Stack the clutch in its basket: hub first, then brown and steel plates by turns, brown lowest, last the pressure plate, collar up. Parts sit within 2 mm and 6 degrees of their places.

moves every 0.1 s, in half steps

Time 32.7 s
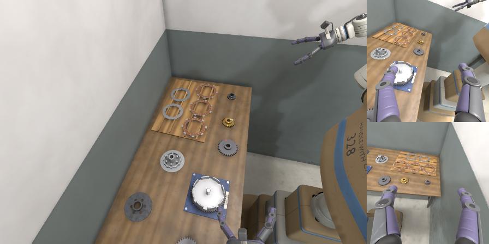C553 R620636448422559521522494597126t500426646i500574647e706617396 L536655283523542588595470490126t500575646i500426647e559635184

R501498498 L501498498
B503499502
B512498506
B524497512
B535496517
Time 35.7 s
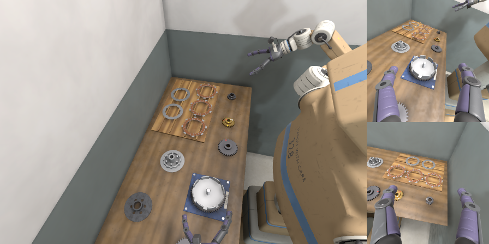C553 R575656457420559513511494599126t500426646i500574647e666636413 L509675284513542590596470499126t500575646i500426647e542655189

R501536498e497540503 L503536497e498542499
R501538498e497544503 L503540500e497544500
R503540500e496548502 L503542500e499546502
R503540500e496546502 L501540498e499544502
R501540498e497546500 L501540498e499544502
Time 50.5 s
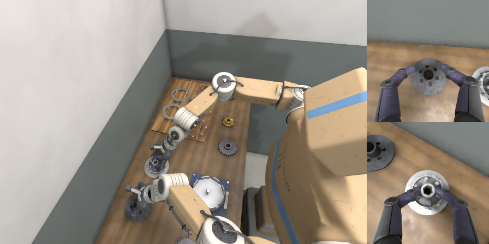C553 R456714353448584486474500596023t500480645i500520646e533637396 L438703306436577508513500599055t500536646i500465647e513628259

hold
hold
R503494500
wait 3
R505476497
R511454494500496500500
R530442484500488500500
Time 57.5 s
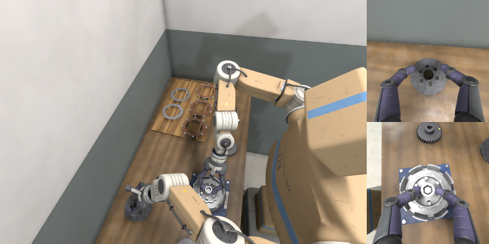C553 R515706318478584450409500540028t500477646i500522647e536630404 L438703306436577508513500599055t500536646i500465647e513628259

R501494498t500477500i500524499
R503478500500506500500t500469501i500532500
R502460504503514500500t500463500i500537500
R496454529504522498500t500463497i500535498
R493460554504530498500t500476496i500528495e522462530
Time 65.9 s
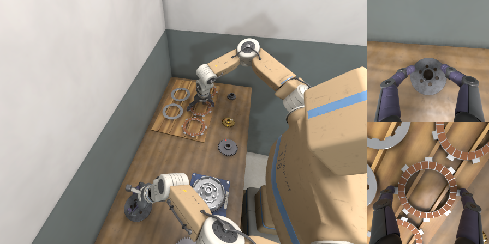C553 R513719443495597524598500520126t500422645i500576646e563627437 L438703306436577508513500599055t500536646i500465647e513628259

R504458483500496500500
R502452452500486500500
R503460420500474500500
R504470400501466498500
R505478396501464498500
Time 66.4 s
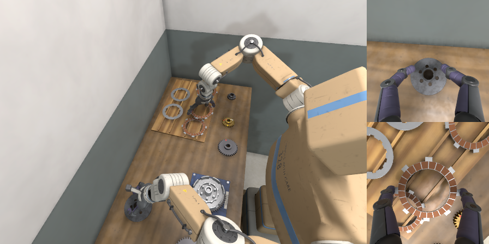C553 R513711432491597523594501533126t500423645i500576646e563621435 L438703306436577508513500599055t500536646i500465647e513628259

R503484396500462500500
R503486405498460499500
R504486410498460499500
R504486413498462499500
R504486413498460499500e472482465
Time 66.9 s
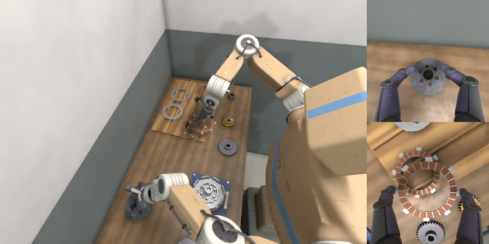C553 R514707406484597519577500564126t500423645i500576646e556617428 L438703306436577508513500599055t500536646i500465647e513628259

R505488415500460500500e472482462
R504486419500460500500e473486464
R503486420498462499500e475488462
R503488420497462500500
R504488422499460502500
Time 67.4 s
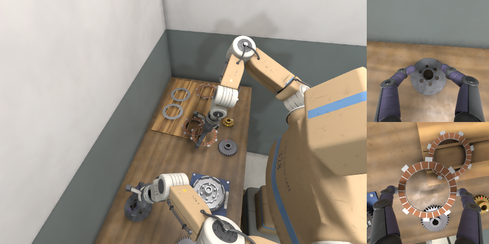C553 R514705385479597512549500587126t500423645i500576646e549613417 L438703306436577508513500599055t500536646i500465647e513628259

R503486420500460500500
R503486420500460500500
R503488420498462499500
R504488419498460499500
R503490418500460500500
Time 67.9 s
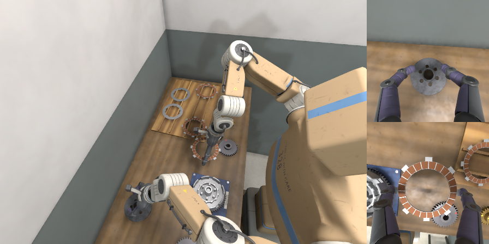C553 R514702362476597503511500599126t500423645i500576646e543611406 L438703306436577508513500599055t500536646i500465647e513628259

R502490415499460502500e482492447
R502490412499460502500
R502490412500462500500
R503490408498462499500
R503490402497460500500
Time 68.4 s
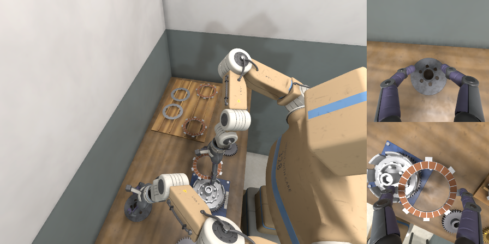C553 R515700338477597494475500597126t500423645i500576646e539609390 L438703306436577508513500599055t500536646i500465647e513628259

R503496402499464502500
R504502410500470500500
R503514426500474500500
R502526452499482502500
R501528477499490502500
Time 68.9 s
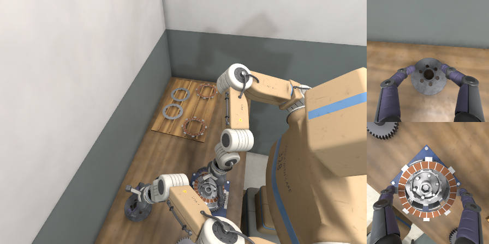C553 R515703317479597489451500587126t500423645i500576646e536612374 L438703305436577508513500599055t500536646i500465647e513628259

R502524494
R503514500t500507503i500491503
hold
hold
hold
hold
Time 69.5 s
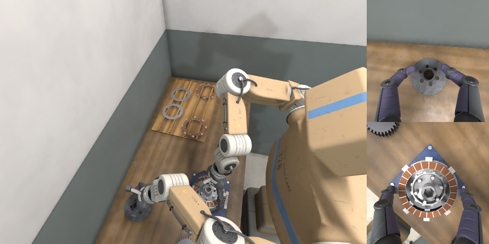C553 R515707316479597488449500586126t500423645i500576645e535615372 L438703306436577508513500599055t500536646i500465647e513628259

hold
R502498504
R503498505
hold
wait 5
R501500498
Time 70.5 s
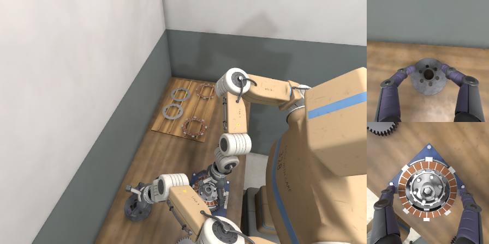C553 R515707317479597488449500586126t500423645i500576645e535615373 L438703306436577508513500599055t500536646i500465647e513628259

R500504500
R500506500
R501506498497500500500
R503506500
R503506500
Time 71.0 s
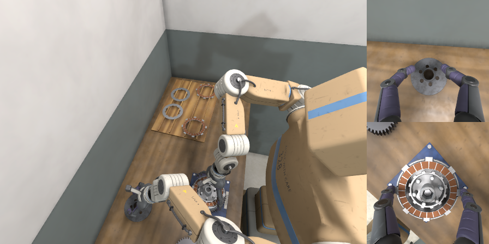C553 R514709317479597487449501586126t500423645i500576645e535617373 L438703306436577508513500599055t500536646i500465647e513628259

R503508500
R503508500
R502508501
R502506501
R502506501
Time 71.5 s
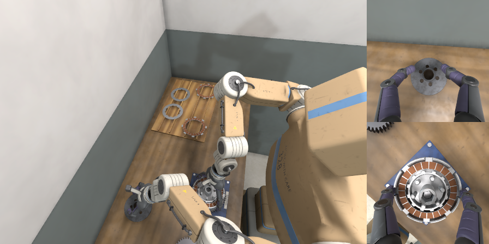C553 R514712317479597487449501586126t500423645i500576645e534619373 L438703306436577508513500599055t500536646i500465647e513628259

R503506500
R503508500
R503506500
hold
R504502501
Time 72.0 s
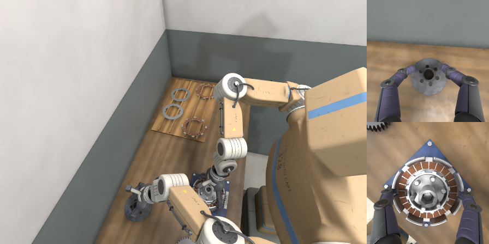C553 R514713316479597487449501586126t500423645i500576645e534620373 L438703306436577508513500599055t500536646i500465647e513628259

hold
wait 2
Rt500504501i500495502
R503498503t500499500i500500501
Rt500498499i500502499
Rt500496498i500504498
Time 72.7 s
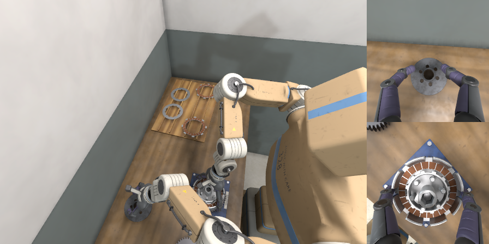C553 R514714317479597487449501586126t500421644i500578645e534620373 L438704306436577509513500599055t500536646i500465647e513628259

Rt500495496i500505496
R503498500
Rt500498499i500501499
Rt500501500
hold
hold
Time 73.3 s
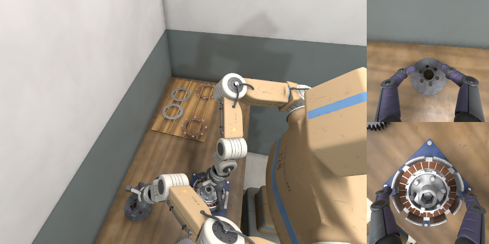C553 R514714317479597487449501586126t500418641i500581642e534620373 L438703306436577508513500599055t500536646i500465647e513628259

R503474500
R503450503t500500501
R497430516502504501500
R490424533500508500500e521448534
R481438565500512500500
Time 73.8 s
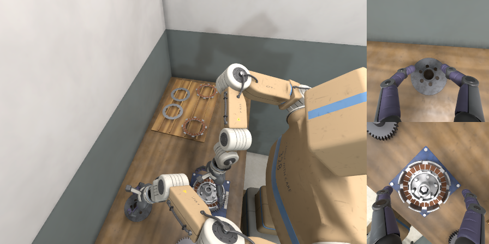C553 R513701320478597487452501588126t500418642i500581642e537611377 L438703305436577509513500599055t500536646i500465647e513628259

R473466593499514502500
R465490607499516502500
R464500609500516503500
R465504607502518501500
R465506607500520503500
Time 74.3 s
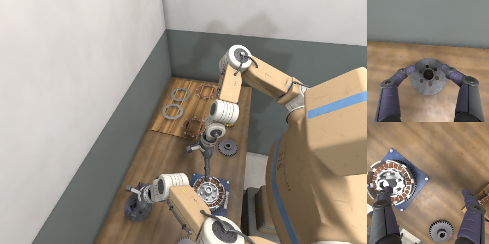C553 R504698346475596490464501593126t500418642i500581642e541610399 L438704306436577508513500599055t500536646i500465647e513628259

R465508607500522503500
R466508606500522503500
R466508606502522504500
R465508605502522504500
R464508606502522504500
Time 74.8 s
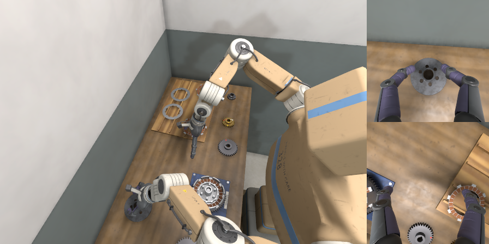C553 R494700375471596495484501599126t500418642i500581642e548615417 L438703306436577508513500599055t500536646i500465647e513628259

R466508603500520503500e521512534
R466508603500522503500
R463506603502522504500
R465508605502520504500
R465508605502520504500
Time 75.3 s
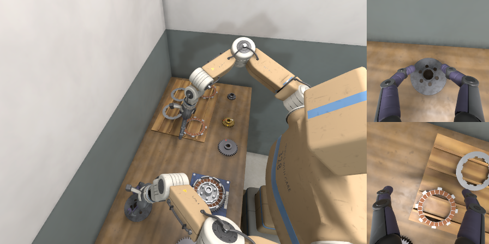C553 R484703404469595500502501600126t500418642i500581642e553619425 L438703306436577508513500599055t500536646i500465647e513628259

R466510606502520504500
R466508600502518504500
R468508594502514504500
R469508587503512503500
R475514571503510503500
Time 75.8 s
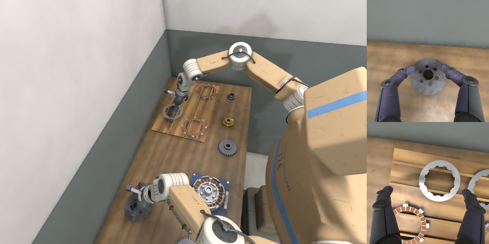C553 R476707429467594505516501599126t500418642i500581642e551625426 L438703306436577508513500599055t500536646i500465647e513628259

R484516549503508503500
R492520528
R498520509
hold
R503500497
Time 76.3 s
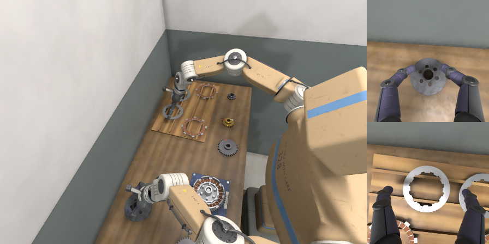C553 R472712439467594507521500598126t500418642i500581642e548629424 L438703306436577508513500599055t500536646i500465647e513628259

hold
hold
hold
hold
R505496494
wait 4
R504496495
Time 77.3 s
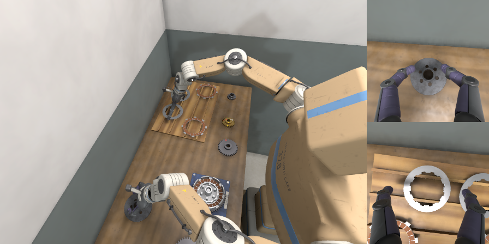C553 R472712438467594507521500598126t500418642i500581642e549629424 L438703306436577508513500599055t500536646i500465647e513628259

hold
hold
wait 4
R503508497t500506503i500495503
R503520497
R503524497500502500500i500495503
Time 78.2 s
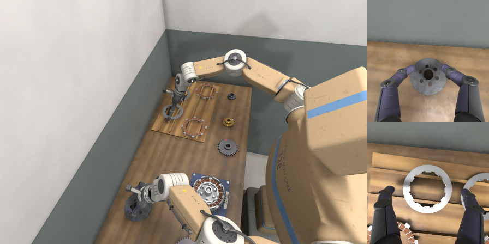C553 R472714438467594507521500598126t500422644i500578644e548631424 L438703306436577508513500599055t500536646i500465647e513628259

R503524497t500503501i500495502
R503516497t500502501
R504510498t500498499i500499500
Rt500503501i500492503
Rt500501501i500500501
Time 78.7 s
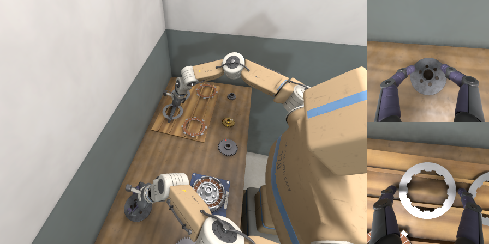C553 R472719438467594508522500598126t500424645i500573646e547634424 L438703306436577508513500599055t500536646i500465647e513628259

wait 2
Rt500505500i500496500
Ri500495500
hold
Rt500504500i500497500
Rt500504500i500496500
